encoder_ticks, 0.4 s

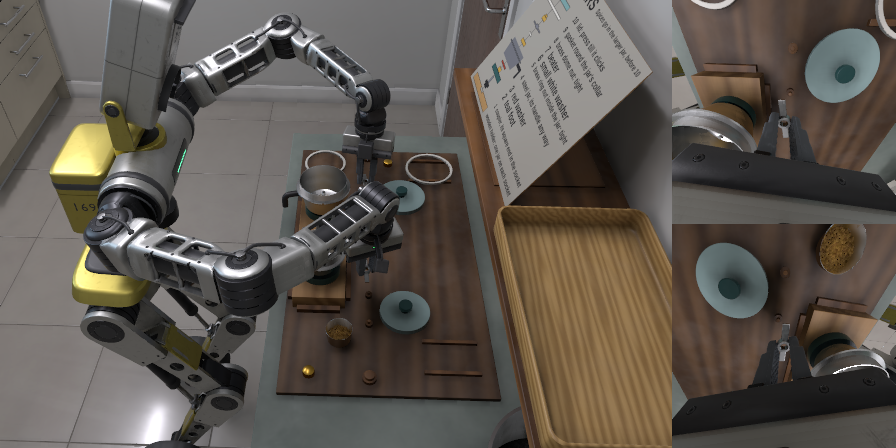R joints 106 32 -105 84 -68 81 -64, 493 -130 950, -6 14 -99, -92 -38 0, 16. L joints 111 33 -110 86 -65 78 -53, 492 134 962, -3 -14 -99, 98 -20 0, 16. Torso joints 356. Base. Camera 453 -953 1880, -2 71 -70, 100 3 1
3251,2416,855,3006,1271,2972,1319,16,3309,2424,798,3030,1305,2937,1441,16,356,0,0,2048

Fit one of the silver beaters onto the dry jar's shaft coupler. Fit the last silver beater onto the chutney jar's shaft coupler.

3327,2414,922,3100,1341,3082,1151,0,3482,2447,757,3220,1344,2899,2049,0,356,0,0,2048
